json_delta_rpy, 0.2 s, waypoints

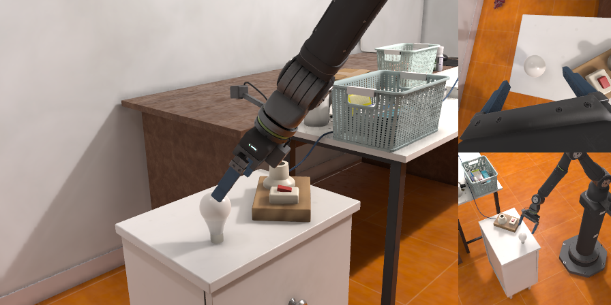R 6 611 132, -22 53 -82, 92 38 0, 110. Camera -519 27 450, 63 71 -32, 74 -67 -4

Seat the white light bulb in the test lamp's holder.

{"arm": {"position": {"x": -0.7, "y": 0.8, "z": -1.9}, "rotation": {"roll": 0.0, "pitch": 0.0, "yaw": 0.1}}}
